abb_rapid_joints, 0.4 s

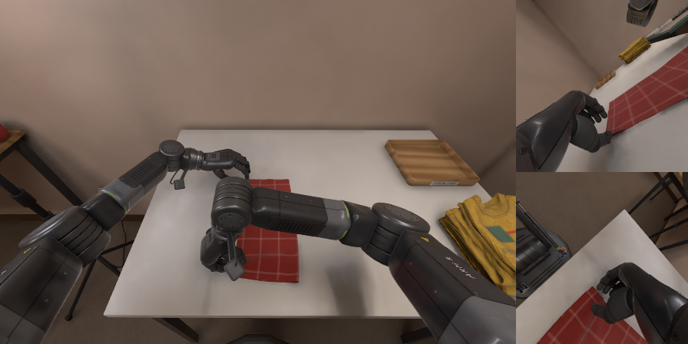R joints 63 8 -76 105 63 -92 -8, 319 59 818, 6 -40 -92, -12 91 -40, 27, tips 15 26 125, 21 67 126, 4 68 125, -12 68 122, -28 70 109. L joints 62 24 -60 50 129 -60 -89, 594 57 818, 9 -53 -84, -9 84 -54, 24, tips 15 -27 124, 21 -66 125, 4 -66 125, -13 -67 122, -28 -69 109. Torso joints 258. Base. Head 0 42. Camera 112 2 1348, 69 0 -72, 0 -100 0
T_ROB_R: MoveAbsJ [62.9,8.4,-76.4,105.3,63.3,-91.9,-8.2], vmax, fine, tool0;
T_ROB_R: g_MoveTo 26.6;
T_ROB_R: Set_thumb [15.4,25.9,124.9];
T_ROB_R: Set_index [20.9,67.2,125.6];
T_ROB_R: Set_middle [4.3,67.8,125.2];
T_ROB_R: Set_ring [-12.4,67.5,121.8];
T_ROB_R: Set_little [-27.8,69.8,109.2];
T_ROB_L: MoveAbsJ [61.7,23.8,-60.2,50.3,128.8,-60.3,-89.3], vmax, fine, tool0;
T_ROB_L: g_MoveTo 24.4;
T_ROB_L: Set_thumb [15.4,-26.9,124.1];
T_ROB_L: Set_index [21.3,-66.4,125.5];
T_ROB_L: Set_middle [4.1,-66.1,124.9];
T_ROB_L: Set_ring [-12.7,-67.2,122.0];
T_ROB_L: Set_little [-27.7,-68.5,108.8];
Set_torso [257.5];
Set_base [0.0,0.0,0.0];
Set_head [0.0,41.9];

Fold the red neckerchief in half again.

T_ROB_R: MoveAbsJ [62.8,8.6,-72.2,106.9,63.3,-90.3,-3.3], vmax, fine, tool0;
T_ROB_R: g_MoveTo 26.9;
T_ROB_R: Set_thumb [15.5,26.0,124.9];
T_ROB_R: Set_index [20.9,67.4,125.7];
T_ROB_R: Set_middle [4.3,67.1,124.8];
T_ROB_R: Set_ring [-12.9,67.7,122.0];
T_ROB_R: Set_little [-28.0,69.7,109.2];
T_ROB_L: MoveAbsJ [67.0,29.0,-66.4,58.6,121.1,-55.5,-72.6], vmax, fine, tool0;
T_ROB_L: g_MoveTo 24.6;
T_ROB_L: Set_thumb [15.3,-26.6,124.2];
T_ROB_L: Set_index [21.4,-66.8,125.6];
T_ROB_L: Set_middle [4.1,-66.7,125.0];
T_ROB_L: Set_ring [-12.7,-66.6,122.2];
T_ROB_L: Set_little [-27.8,-69.3,109.1];
Set_base [0.1,0.0,0.0];
Set_head [-0.2,41.9];
